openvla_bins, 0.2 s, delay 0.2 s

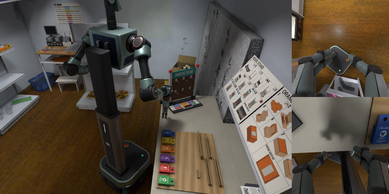R 156 142 1574, -3 85 53, -12 52 -84, 64, tips 0 -41 146, 12 40 147, -12 40 147. L -440 -62 1777, -29 88 37, 10 -35 93, 39, tips 0 29 146, 12 -28 146, -12 -28 147. Base. Camera 1878, -3 -84 -55

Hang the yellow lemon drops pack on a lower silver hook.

127 128 129 128 129 129 130 128 128 128 128 128 128 128 128 128 128 128 128 128 128 128 80 128 128 128 128 128 128 128 128 128 128 128 128
